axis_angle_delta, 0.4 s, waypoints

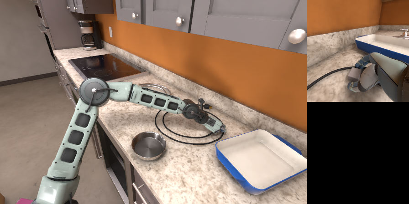R 730 -703 16, 52 -40 -75, -55 -83 6, 44, tips 13 11 104, 20 68 105, 5 68 105, -8 34 55, -18 33 50. Camera 70 -448 550, 84 11 -53, 15 -99 2

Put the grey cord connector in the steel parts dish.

position: 0.0 -0.1 -0.2; rotation: -0.90 -0.26 0.35 0.1; gripper: 3.3; thumb: 0.0 0.9 0.0; index: 0.0 -0.8 0.0; middle: 0.0 -0.8 0.0; ring: 0.0 0.0 0.0; little: 0.0 0.0 0.0
